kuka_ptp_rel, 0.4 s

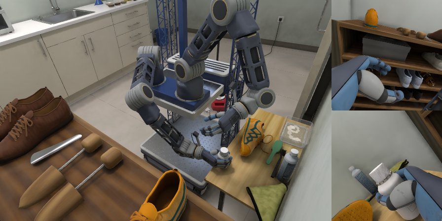R joints -32 90 34 90 -62 -61 77, 375 457 62, -71 71 6, 71 71 1, 11, tips 14 27 102, 16 55 103, 3 48 102, -11 52 102. L joints 75 30 1 122 68 76 -80, 469 388 279, 30 -83 -47, -94 -34 0, 50, tips 13 -8 105, 20 -70 105, 5 -71 105, -8 -34 56. Torso joints 391. Camera 961 663 787, -57 -54 -61, -64 77 -9

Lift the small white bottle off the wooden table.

R: PTP_REL {A1 1.41, A2 -3.86, A3 0.97, A4 3.62, A5 0.89, A6 1.03, A7 0.01}
R: GRIP(0.0)
R: SET_thumb({thumb_x -0.3, thumb_y -0.8, thumb_z 2.1})
R: SET_index({index_x -0.1, index_y -1.3, index_z -0.3})
R: SET_ring({ring_x 0.5, ring_y -2.2, ring_z -1.1})
L: GRIP(49.9)
